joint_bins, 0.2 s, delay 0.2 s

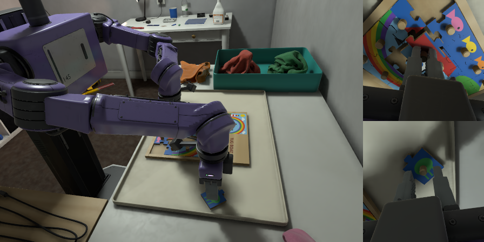R joints 94 24 66 47 -45 -91 42, 662 -253 47, 0 0 -100, 8 -100 0, 30. L joints 73 6 101 78 -69 -117 -25, 495 -55 55, 0 0 -100, -72 69 0, 11. Torso joints 663. Base. Camera 740 -616 534, -29 76 -58, 95 29 -10

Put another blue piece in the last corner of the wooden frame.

124 126 127 124 126 133 125 81 125 128 126 127 123 133 125 18 128 128 128 128
